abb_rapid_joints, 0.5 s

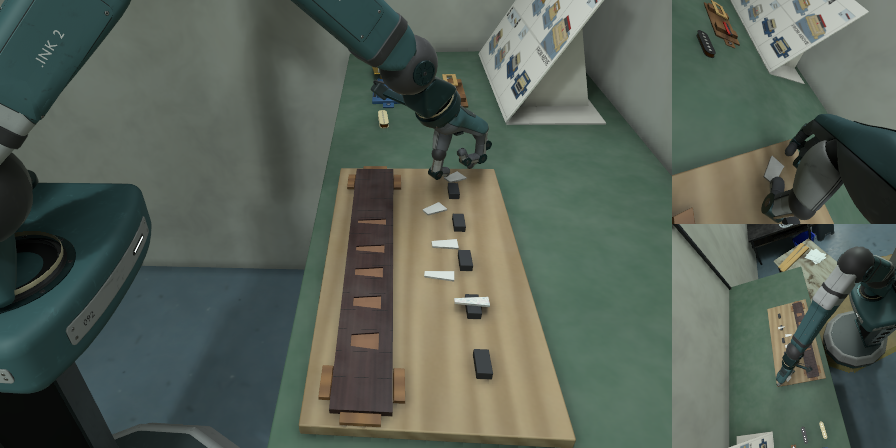R joints -32 38 95 9 -1, 588 353 25, 1 -1 -100, 84 55 0, 21, tips 16 22 107, 17 72 108, 6 44 74. Torso joints 521. Base. Camera 484 -407 470, -11 81 -58, 99 10 -5
MoveAbsJ [-32.4,38.2,95.4,9.3,-0.8], vmax, fine, tool0;
g_MoveTo 21.1;
Set_thumb [16.4,21.6,106.9];
Set_index [16.7,71.7,107.7];
Set_middle [6.1,43.7,74.3];
Set_torso [520.5];
Set_base [0.0,0.0,0.0];

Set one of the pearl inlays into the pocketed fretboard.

MoveAbsJ [-32.5,38.8,95.7,8.5,-1.0], vmax, fine, tool0;
g_MoveTo 21.4;
Set_thumb [16.4,21.4,107.0];
Set_index [16.0,71.8,107.9];
Set_middle [6.1,43.7,74.4];
Set_base [0.1,0.0,0.0];
